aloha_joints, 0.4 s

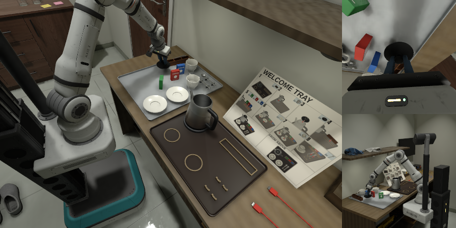R joints -32 30 104 1 25 -3, 567 323 82, 29 19 -94, -56 83 0, 22. Torso joints 410. Base. Camera 200 -547 682, 30 58 -76, 91 -40 6
[-0.563, 0.530, 1.824, 0.022, 0.436, -0.054, 0.20, 0.410, 0.000, 0.000, 0.000]

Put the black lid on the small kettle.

[-0.424, 0.341, 1.905, 0.025, 0.548, -0.073, 0.07, 0.410, 0.000, 0.000, 0.000]
